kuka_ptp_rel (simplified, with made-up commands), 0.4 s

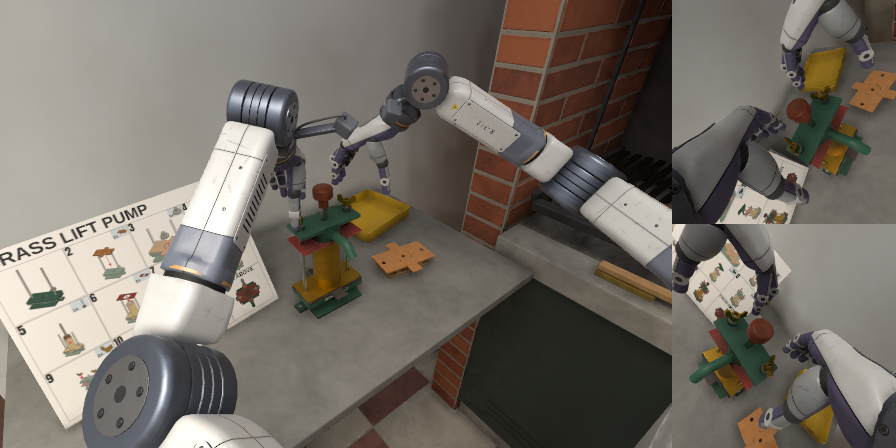R joints 91 32 -59 81 -107 86 -160, 651 -134 268, -1 1 -100, 90 44 0, 90, tips 15 -6 124, 21 99 125, 4 99 125, -12 100 122, -28 100 105. L joints 88 14 -53 74 65 -88 18, 649 11 269, 0 -2 -100, -83 56 -1, 89, tips 15 6 124, 21 -96 126, 4 -100 126, -13 -100 122, -28 -99 105. Torso joints 585. Base. Camera 156 277 592, 68 -48 -55, -59 -81 -3

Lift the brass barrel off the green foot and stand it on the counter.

R: PTP_REL {A1 -5.74, A2 4.67, A3 4.62, A4 -0.55, A5 4.56, A6 -4.95, A7 5.62}
R: GRIP(69.5)
R: SET_thumb({thumb_x 0.1, thumb_y 8.5, thumb_z 0.8})
R: SET_index({index_x -0.1, index_y -4.2, index_z 1.1})
R: SET_middle({middle_x 0.1, middle_y 0.1, middle_z 0.1})
L: PTP_REL {A1 -5.29, A2 4.90, A3 4.35, A4 2.74, A5 0.03, A6 2.53, A7 11.04}
L: GRIP(73.9)
L: SET_thumb({thumb_x 0.2, thumb_y -2.2, thumb_z -0.3})
L: SET_index({index_x -0.1, index_y 3.0, index_z -0.2})
L: SET_middle({middle_x 0.1, middle_y 3.1, middle_z -0.5})
L: SET_ring({ring_x 0.1, ring_y 4.6, ring_z 0.0})
L: SET_little({little_x 0.0, little_y 2.8, little_z 0.4})
